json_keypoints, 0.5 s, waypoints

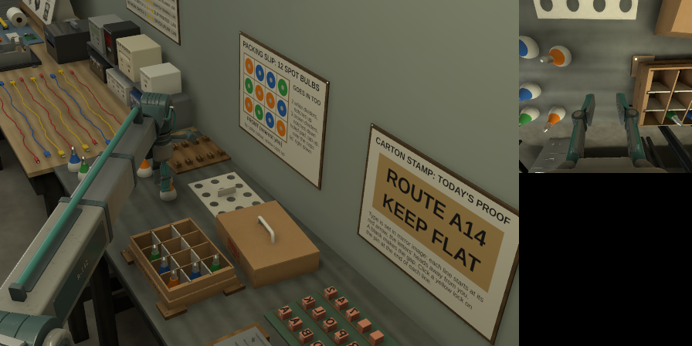R 802 115 954, 0 0 -100, -64 -77 0, 36. Base. Camera -489 -583 1868, 81 26 -52, 32 -95 2
{"arm": {"points": [802.2, 114.5, 1073.8, 819.6, 136.2, 953.8, 784.2, 93.3, 953.8]}, "base": [0.0, 0.0, 0.000]}

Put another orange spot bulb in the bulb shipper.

{"arm": {"points": [922.1, 160.8, 1066.9, 939.8, 182.7, 947.0, 904.3, 139.8, 946.9]}}
